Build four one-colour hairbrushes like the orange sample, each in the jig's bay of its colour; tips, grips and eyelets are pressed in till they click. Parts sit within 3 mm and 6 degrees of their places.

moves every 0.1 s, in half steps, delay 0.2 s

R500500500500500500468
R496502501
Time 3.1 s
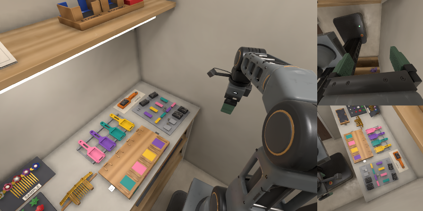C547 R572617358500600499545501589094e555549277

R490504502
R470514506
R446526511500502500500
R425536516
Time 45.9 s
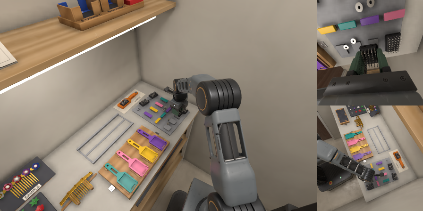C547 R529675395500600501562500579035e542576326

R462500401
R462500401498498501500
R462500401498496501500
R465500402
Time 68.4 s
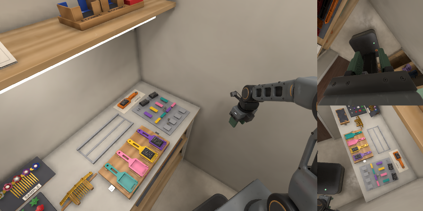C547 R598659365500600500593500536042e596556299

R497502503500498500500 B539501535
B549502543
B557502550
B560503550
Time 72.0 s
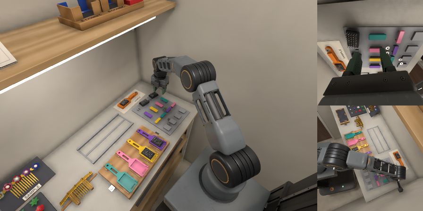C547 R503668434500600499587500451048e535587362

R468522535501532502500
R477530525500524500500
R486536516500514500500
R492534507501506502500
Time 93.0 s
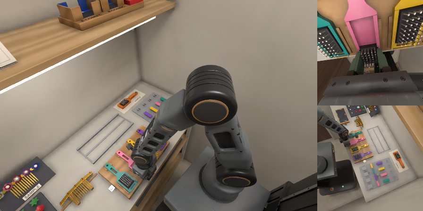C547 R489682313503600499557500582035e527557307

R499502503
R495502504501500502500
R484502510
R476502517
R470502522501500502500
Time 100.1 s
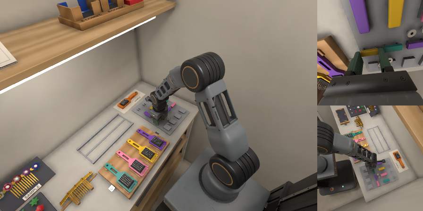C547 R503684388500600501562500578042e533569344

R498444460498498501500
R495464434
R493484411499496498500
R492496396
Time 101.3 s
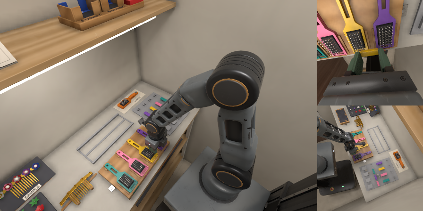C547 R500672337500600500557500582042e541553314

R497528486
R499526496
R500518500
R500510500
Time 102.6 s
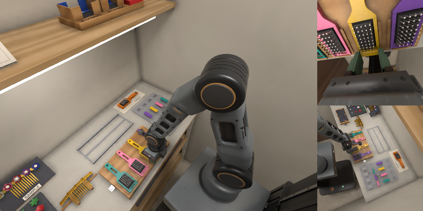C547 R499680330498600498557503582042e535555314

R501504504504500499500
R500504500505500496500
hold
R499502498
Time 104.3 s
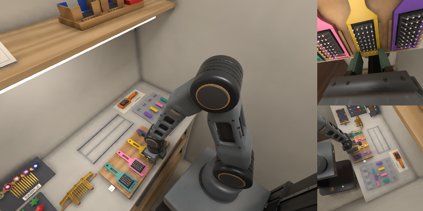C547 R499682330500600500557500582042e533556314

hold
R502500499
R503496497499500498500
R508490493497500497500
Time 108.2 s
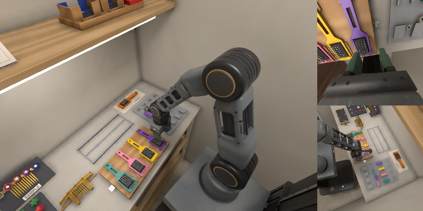C547 R506671360502600499559500581047e541555323

R516502609
R515504601
R514510591502502499500
R509524565
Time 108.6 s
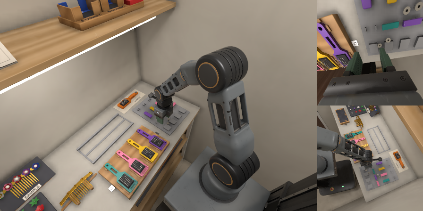C547 R509671383500600499561500580047e541560335

R505538537
R502542516
R499540504
R500528500
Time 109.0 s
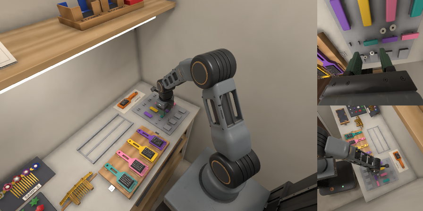C547 R511676397500600500561500579047e539566345

R499514498
R500504500
hold
hold
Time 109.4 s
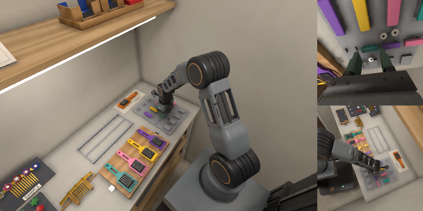C547 R511682398501600500561500579047e538569348

R500502500
R500506500
R498514501
R498518501501498502500
R498514501
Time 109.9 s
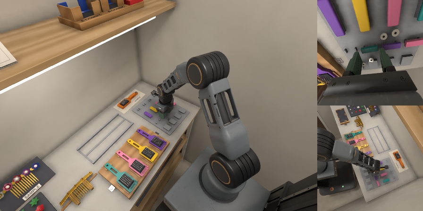C547 R511683398500600500561500579047e538570348

R500508500
hold
hold
R500500500500500500460
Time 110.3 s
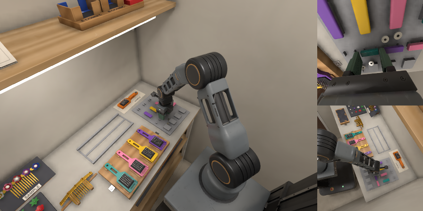C547 R511686398500600500561500580047e537571349

R500500500500500500460
R500500500500500500460
R500500500500500500460
R500500500500500500490
R500500500500500500490
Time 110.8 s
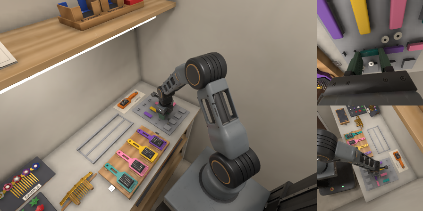C547 R511686398500600500561500580042e537571349

R500500500500500500490
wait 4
R500490500
R499476498
R498450494
R495434485
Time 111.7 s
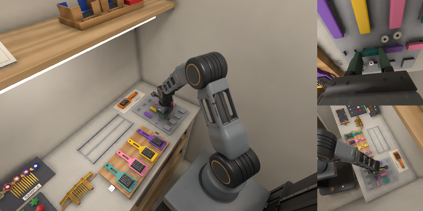C547 R511685398500600500561500580042e537571349

R488442460
R479464435
R469484415497498499500
R467494401
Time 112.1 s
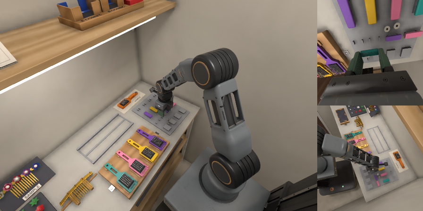C547 R509673392500600501561500580042e540564341

R465500398
R465502396500498500500
R465502396
R465500396499498503500
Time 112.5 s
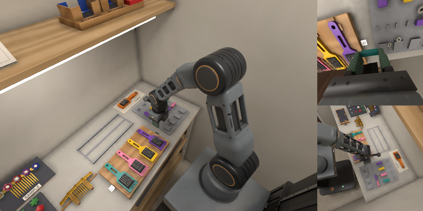C547 R502672371501600500560499580042e539558330

R466500393
R464500394
R464500394
R464500394498498501500
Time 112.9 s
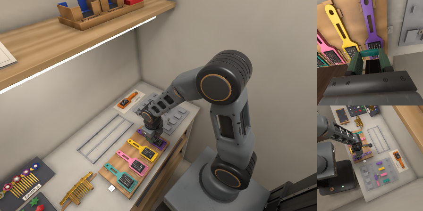C547 R495672349500600501559499581042e538555319

R464502394
R465502396
R464500394498498501500
R464500394
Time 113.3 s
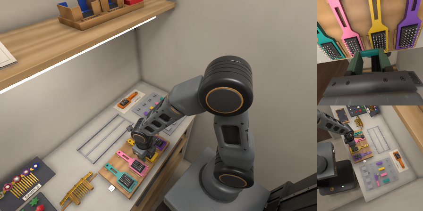C547 R487672326500600501558499581042e536554311

R465504402
R469508413
R478518440498498501500
R488526466
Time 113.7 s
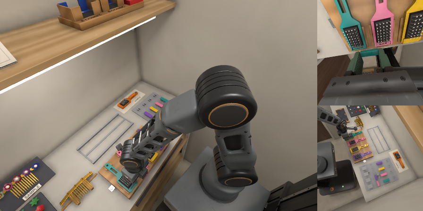C547 R480672305500600501558499582042e532555303

R493530486
R496528495
R500520500
R500510500
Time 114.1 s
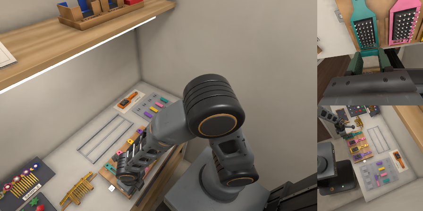C547 R478678298500600500557500582042e527557299

R500504500
hold
hold
R500504500501500497500
R500506500503500497500
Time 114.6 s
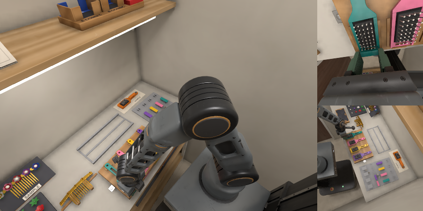C547 R478680298500600500557500582042e524559299

R500508500503500497500
R500506500504500499500
R499504498
R499502496500500500500
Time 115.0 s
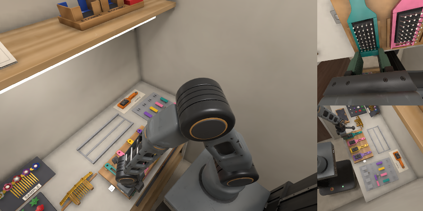C547 R478681298502600502557498582042e523559299

R499502498496500501500
R498504501495500504500
R501504502
R501504502
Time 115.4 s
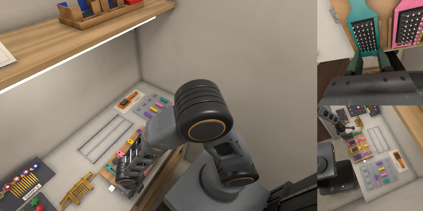C547 R477681297501600502557498582042e522560299

hold
hold
R499500503
hold
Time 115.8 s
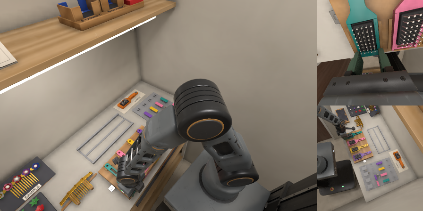C547 R477682298500600500557500582042e522560299

R500504500
hold
R500506500
hold
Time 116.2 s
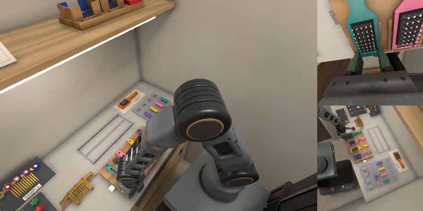C547 R477683298500600500557500582042e522560299

hold
R500504500498500501510
R500502500498500501509
hold
hold
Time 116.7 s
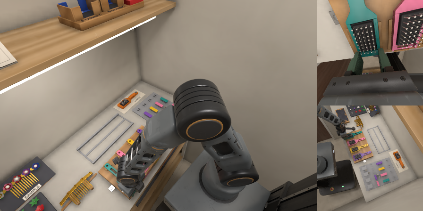C547 R477683298500600500557500582042e521560299

R503504501
hold
R506498498499500498500
R511490494496500495500
R510486492496500495469
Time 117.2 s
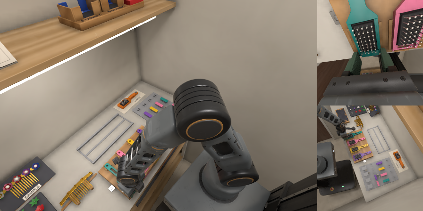C547 R477683298500600500557500582050e521560299

hold
hold
R500500500
hold
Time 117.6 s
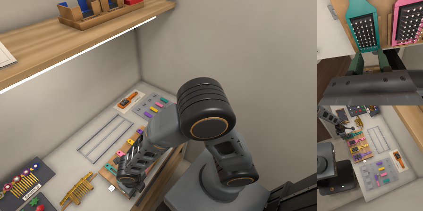C547 R479681297502600498557500582033e523559299

hold
R500502500
R500508500
R500514500
R500520500
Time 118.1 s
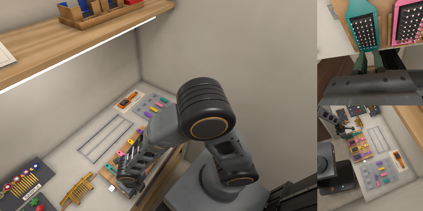C547 R479681297502600498557500582020e523559299

R500524500
R500528500
R500530500
hold
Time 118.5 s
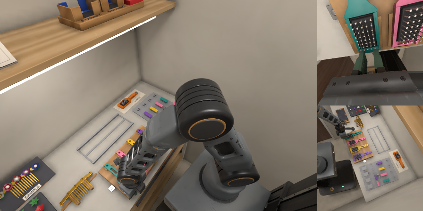C547 R479682297501600499557500582020e522560299

hold
R500522500
R501508502499500496526
R501480504
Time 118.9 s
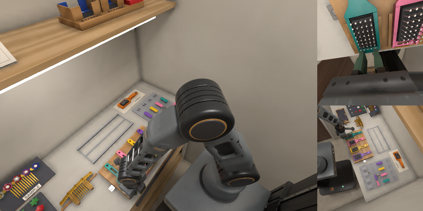C547 R479682297501600500557500582020e522560299

R504452511
R512442532
R520456555
R527478575
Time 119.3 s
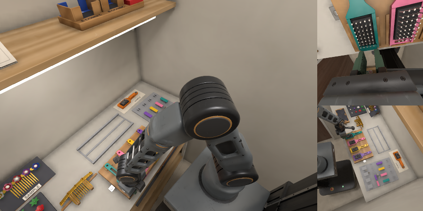C547 R479677298502600499557499582027e526558300

R534494590500502500500
R535500596
R536500600502502499500
R536500600503502501500
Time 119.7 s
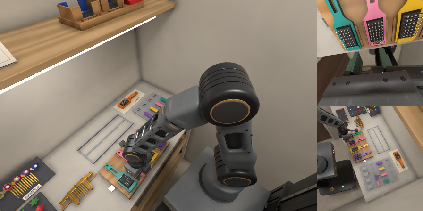C547 R485671313502600498557500582046e535554305

R536502600
R535502598502502499500
R535500598
R536500600
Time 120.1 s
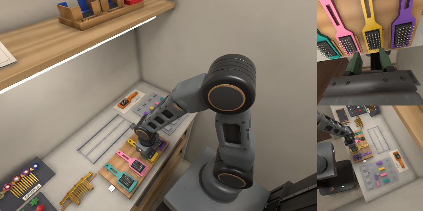C547 R492671334501600498558501581046e538553313

R536500600503502501500
R536502600
R537500602
R537500602502502499500
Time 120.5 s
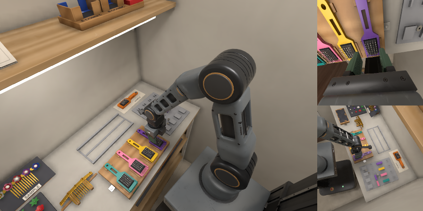C547 R500671355501600498560501580046e539555321

R536500600
R536502600
R536502600502502499500
R536500600
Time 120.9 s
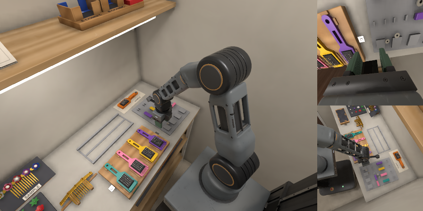C547 R508671376500600499560501580046e541558331

R535502598
R531508587502502499500
R525516574
R516528550
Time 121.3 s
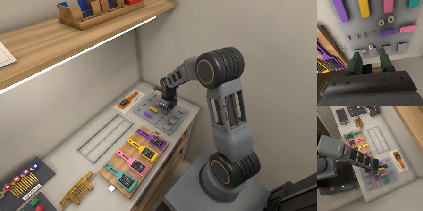C547 R516671397500600499561501579046e543563342

R509538526
R503540509
R499536504
R498524501
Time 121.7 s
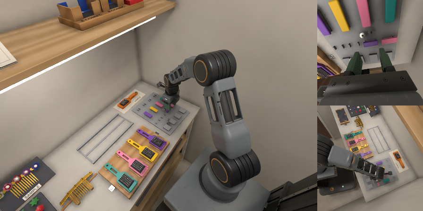C547 R520677408500600499562501579046e543570350

R500512500
R499506498
hold
R500500500
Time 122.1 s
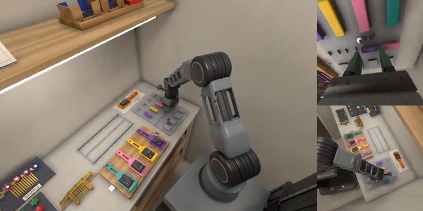C547 R520682409500600500562500579046e542572353

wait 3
R500502500
R500506500
R498512501
R498516501
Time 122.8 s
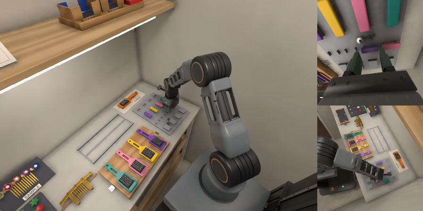C547 R520683409500600500562500579046e542573353

R500514500
R500508500
hold
R500506500500500500500
